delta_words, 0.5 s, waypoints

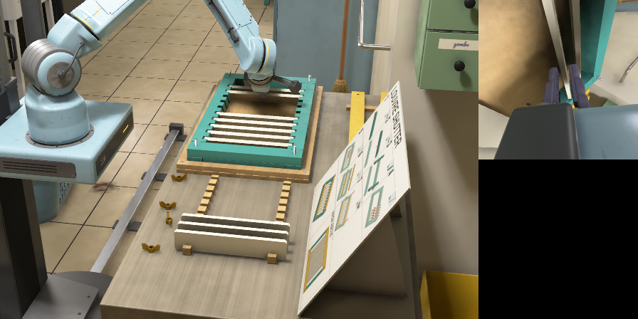R 66 714 1699, 11 77 63, 13 -64 76, 16. Base. Camera 773, 0 47 88, 100 0 0

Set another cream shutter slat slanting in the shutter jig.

R left 23 up 22 near 185 tipnear 12 tipleft 2 open 4 B500500500
